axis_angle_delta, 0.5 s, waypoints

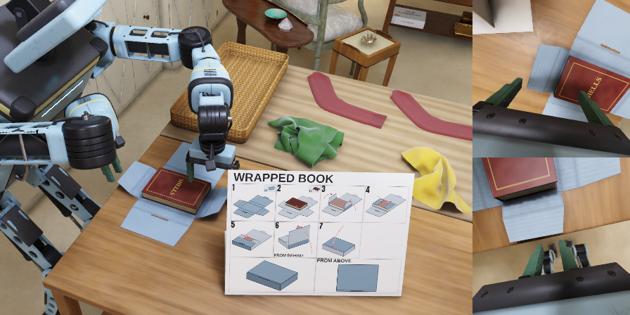R 270 23 26, 24 0 -97, 0 -100 0, 30. L 562 56 78, 1 -1 -100, -99 -10 -1, 110. Base. Camera 905 -794 991, -23 71 -67, 94 35 4

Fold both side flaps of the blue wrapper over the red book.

right position: 0.0 0.0 -0.7; rotation: -0.12 -0.99 0.01 1.6
left position: 0.0 0.2 0.0; rotation: 0.16 0.19 -0.97 6.2
base: 0.0 0.0 0.0
